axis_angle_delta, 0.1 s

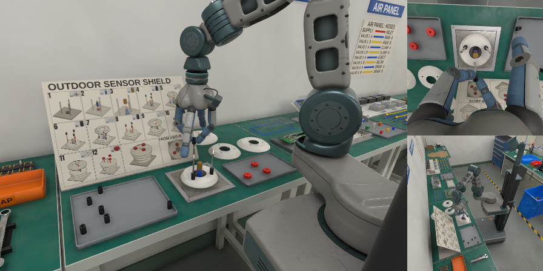R 463 184 129, 0 0 -100, 55 84 0, 6, tips 0 -11 156, 104 0 153, 0 14 156, -109 0 150. Base. Camera -136 396 411, 85 -34 -40, -35 -94 5

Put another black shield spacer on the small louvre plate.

position: 0.0 0.0 -0.4; gripper: 0.0; thumb: 0.0 0.8 -0.4; index: -0.4 0.0 0.2; middle: 0.0 -1.3 -0.7; ring: 0.0 0.0 0.0
base: 0.0 0.0 0.0
